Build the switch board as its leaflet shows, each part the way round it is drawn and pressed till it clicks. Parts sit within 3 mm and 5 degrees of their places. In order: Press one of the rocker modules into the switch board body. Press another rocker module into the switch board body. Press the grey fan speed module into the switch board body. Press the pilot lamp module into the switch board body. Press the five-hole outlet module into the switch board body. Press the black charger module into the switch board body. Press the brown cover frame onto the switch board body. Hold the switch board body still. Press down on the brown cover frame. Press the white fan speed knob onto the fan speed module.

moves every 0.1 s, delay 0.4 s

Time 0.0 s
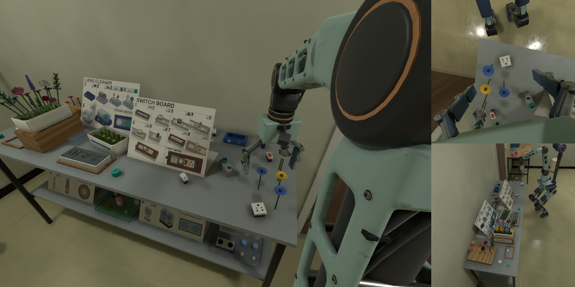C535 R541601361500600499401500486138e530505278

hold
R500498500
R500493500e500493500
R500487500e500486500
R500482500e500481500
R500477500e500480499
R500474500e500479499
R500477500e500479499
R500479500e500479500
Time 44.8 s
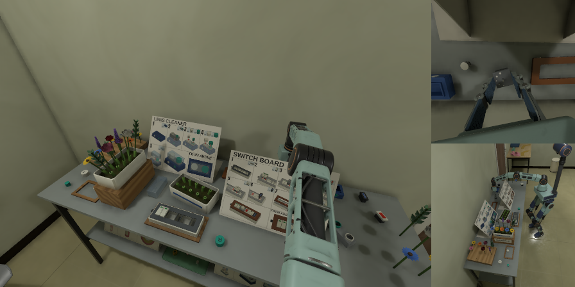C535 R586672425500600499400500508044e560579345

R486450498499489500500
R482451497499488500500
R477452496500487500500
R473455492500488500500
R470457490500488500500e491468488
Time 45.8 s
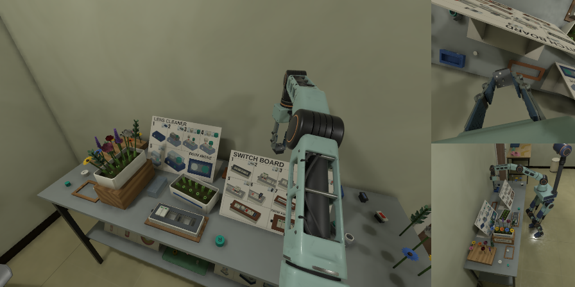C535 R569618424501600500403501477044e551551338

R452489479499488500500
R451495479499488501500
R451499478500487501500
R452505478500487500500
R453509478500488500500
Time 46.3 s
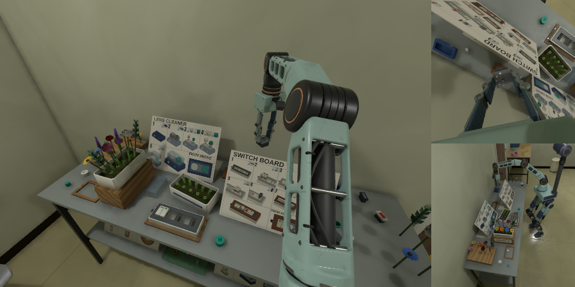C535 R547604415501600500411501454044e542533327

R453512479499488501500
R455515479499488501500
R455519479500487500500
R456522479500487500500
R458524481500488500500
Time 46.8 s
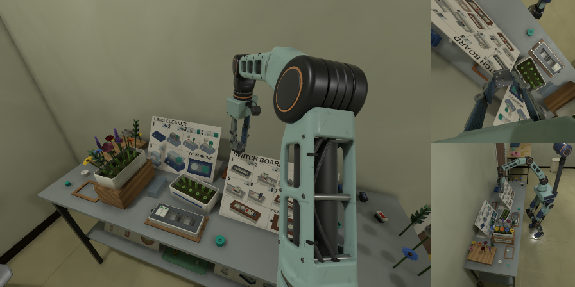C535 R520605403501600501425501434044e534523316

R459527482500488501500
R460529482500488501500
R461530482500488500500
R462532483500488500500
R462535484500488500500
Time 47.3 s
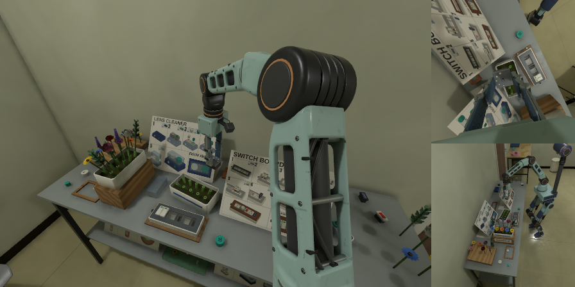C535 R496616392501600500442501418044e527520313

R464536486500490501500e487514515
R466537486500494501500
R467539487500497501500
R468540488
R473540490
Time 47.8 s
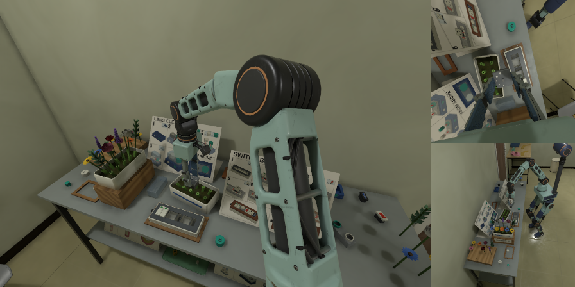C535 R474633383501600500463500407044e519524317

R478537492
R485528496
R492519498
R496510499
hold
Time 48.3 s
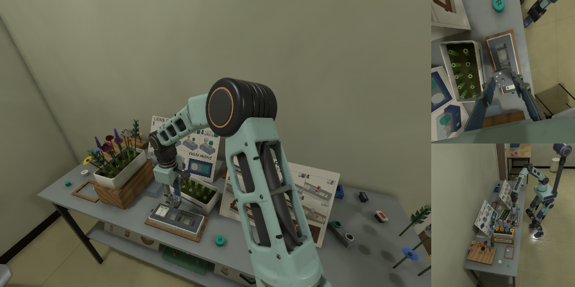C535 R457655376500600500468500405044e508534325

hold
hold
R500500500
hold
hold
R501505500
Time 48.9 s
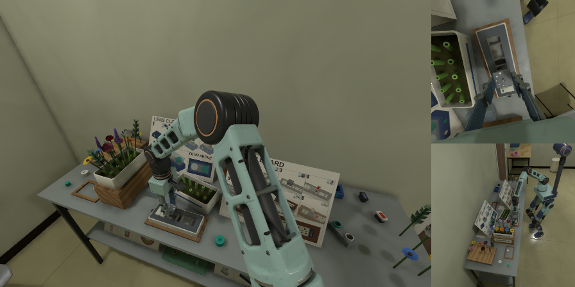C535 R452664375500600500468500405044e504539328

R501510500
R500511500
R500508500
R500506500
R500506500
R500506500
R500506500
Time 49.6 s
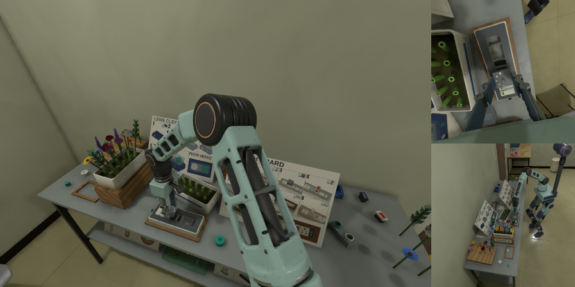C535 R453668374500600500468500405044e503540329

R500504500
hold
hold
hold
R500503500
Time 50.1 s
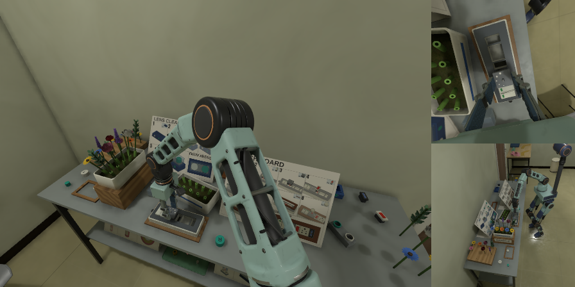C535 R453671375500600500468500405044e502542330

R500506500
R500508500
R500508500
R500508500
R500509500
R500510500
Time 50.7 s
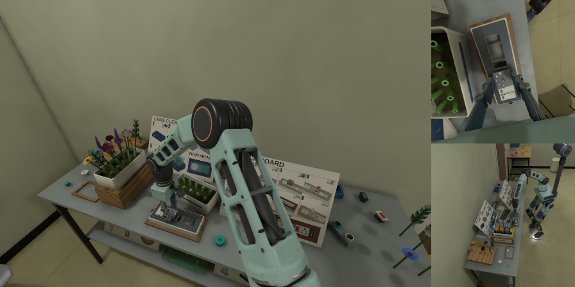C535 R453673375500600500468500405044e502543331

hold
R500506500
R500503499
R500499499
R500497499
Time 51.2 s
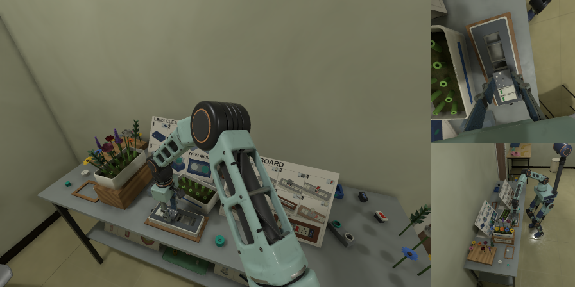C535 R452674375500600500468500405044e501544332

hold
R500497500
hold
hold
hold
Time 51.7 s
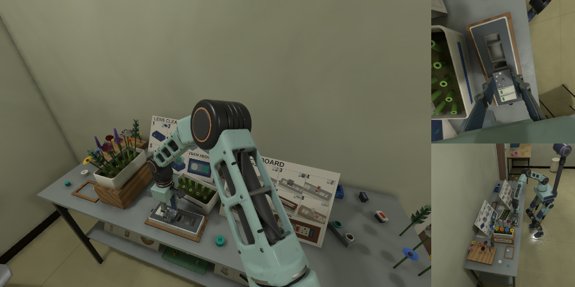C535 R453674374500600501468500405044e501543331

hold
hold
R500500500
R500502500500500500517
hold
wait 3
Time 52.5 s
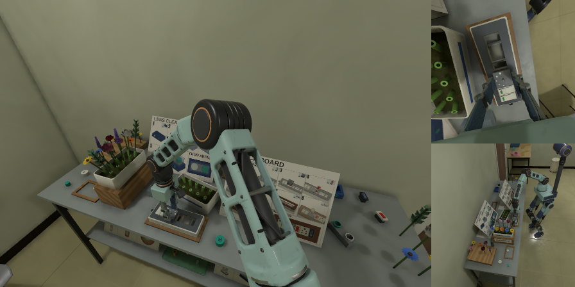C535 R453673375500600500468500405044e502544331

hold
R501489499
R504477498
R517471495
R531472492500500500495
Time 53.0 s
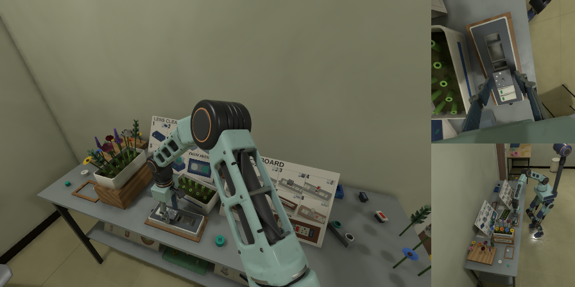C535 R453674375500600500468500405061e501544331

R542476491
R547482489
R549487489499499499500
R549489491
R550491491
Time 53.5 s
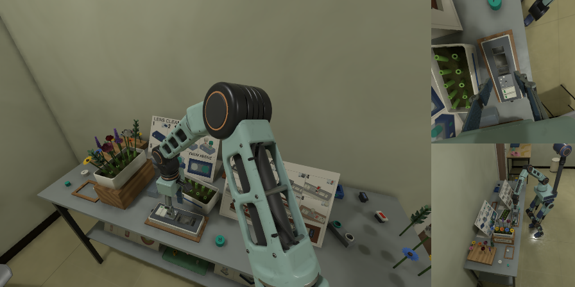C535 R462661372499600501468501405057e508534326

R551492491
R551492492
R551493492
R551493492
R551493493
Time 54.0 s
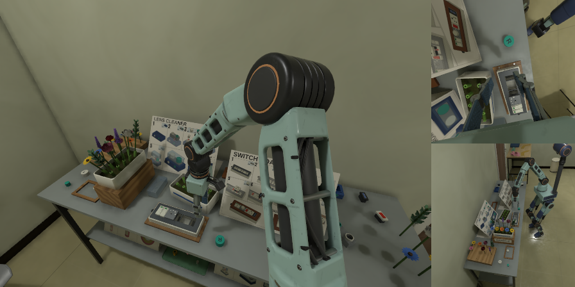C535 R489655366499600501469501405056e524522316

R551494493
R551495493
R551495494
R551494494e519497487
R552494494e519498488
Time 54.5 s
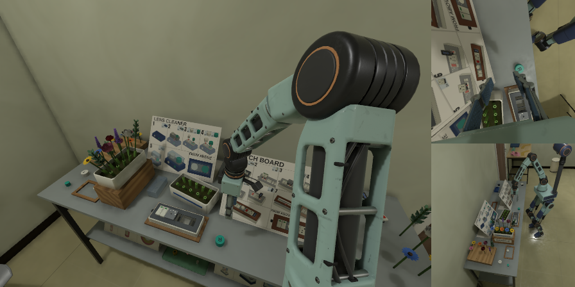C535 R517650362499600501469500405056e536516306

R552495494e517499489
R551495495e516500490
R550495495e515501492
R547496495e515501494
R542497495e514502495
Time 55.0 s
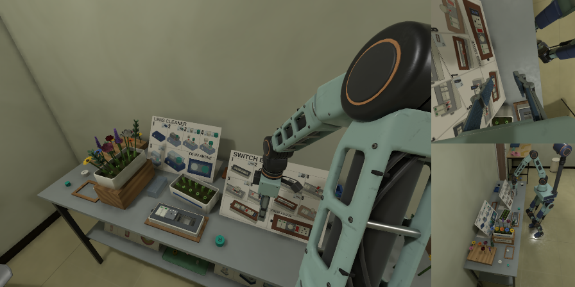C535 R545647358499600500469500405056e547513298

R533497497e510502496
R521498498e506502498
R511499499500500498500e503501499
hold
hold
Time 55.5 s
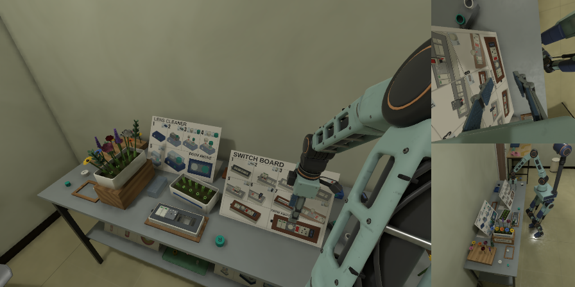C535 R570645356499600500469500405056e556514293

hold
hold
B498496500
B495490500
B491483500
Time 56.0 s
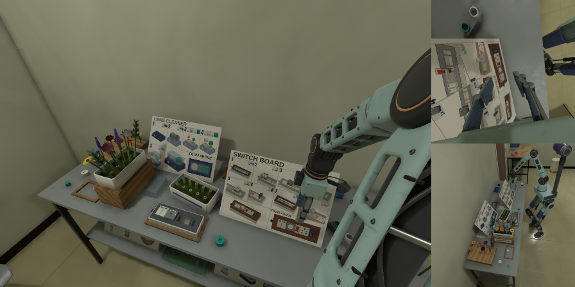C535 R575645355500600500469500405056e558514293

B488477500
B486472500
B485468500
B484467500
B483467500
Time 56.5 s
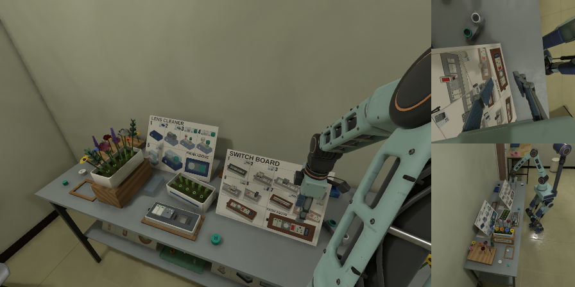C535 R575645355500600500469500405056e556514293

B484468500
B485471500
R500500501 B488477500
B491482501
B494488501
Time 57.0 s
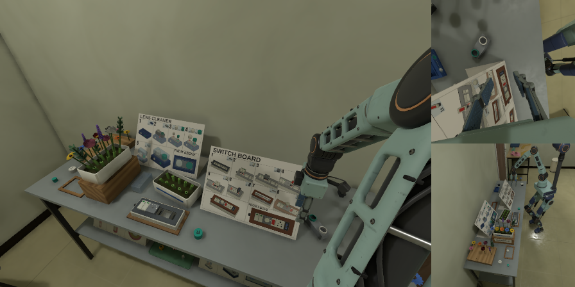C535 R575645355500600500469500405056e556514293

hold
hold
hold
hold
hold
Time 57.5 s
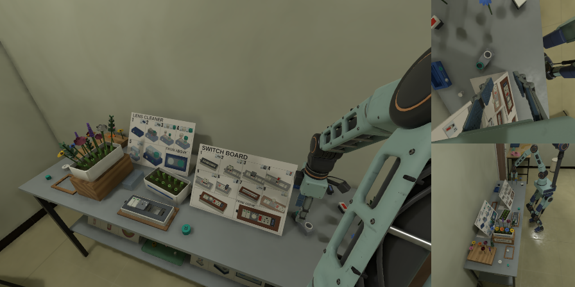C535 R574645355500600500469500405056e557514293

hold
R510502504
R521504509
R532506514500499500500
R539508518500497499500
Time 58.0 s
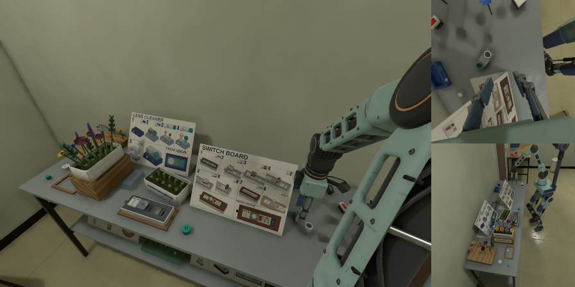C535 R575645355500600500469500405056e558514293

R543509520499493497500
R545509521499490496500
R544509522500489495500
R544510522500490495500
R543510522500490495500
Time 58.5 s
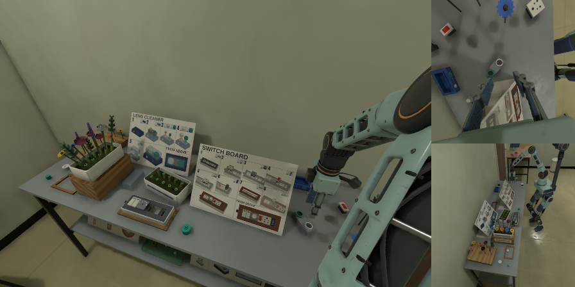C535 R590648362501600500472500404056e565520297

R544510523500489495500
R544509523500489495500
R544510522501489495500
R543511521501493496500
R543512520
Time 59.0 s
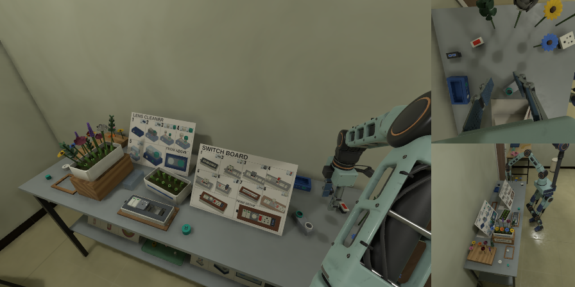C535 R614653374509600499492499400056e577533307

R539514515
R534516509
R522515504
R511513502
R504508501
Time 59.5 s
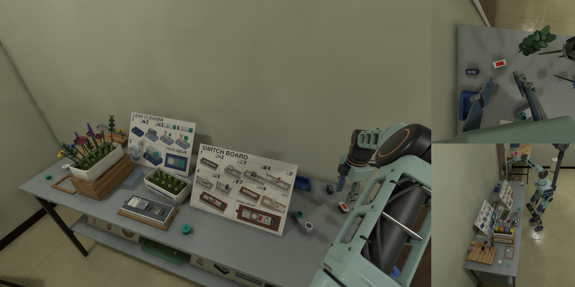C535 R638659385513599500505499400056e587551315

hold
hold
R500499500
hold
hold
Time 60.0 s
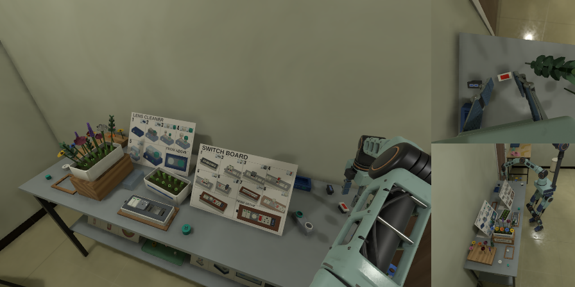C535 R646666386514599500505500400056e592563318

hold
R499508499
R498515497500499500500
R498520497
R499519499
R499518500
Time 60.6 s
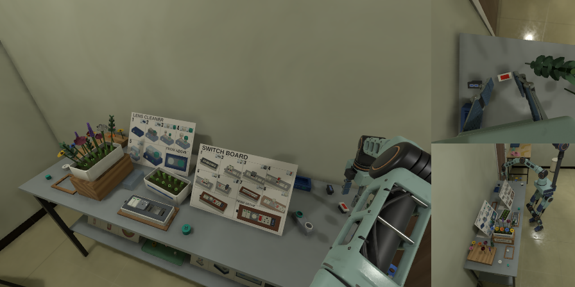C535 R646666387514599501505500400056e592562318

R500514501
R501508500
hold
hold
R500500500500500500460
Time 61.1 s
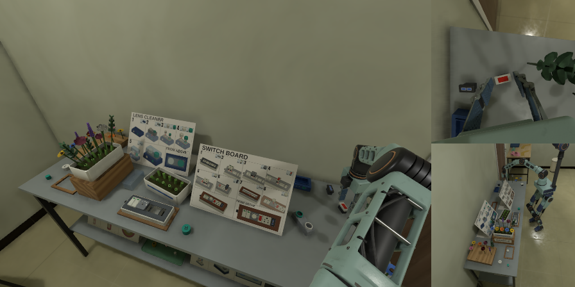C535 R645676386514599501506500400056e592566319

R500500500500500500460
R500500500500500500460
R500500500500500500460
R500500500500500500490
R500500500500500500490
R500500500500500500490
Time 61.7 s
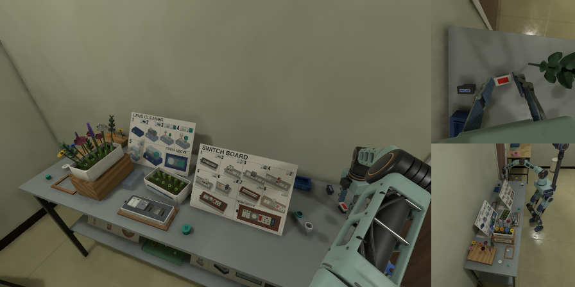C535 R645678386514599501506500400048e593568319

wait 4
R497490499
R492480497
R480473492500501500500
R467474486500502501500
R458474482500503501500
